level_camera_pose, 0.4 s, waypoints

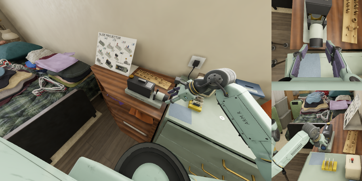R 201 410 335, -36 86 36, 51 -13 85, 57. Camera 1322, 0 72 69, 100 0 0
R550603334464586536551487585057

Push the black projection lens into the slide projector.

R557589330464586536551487585056
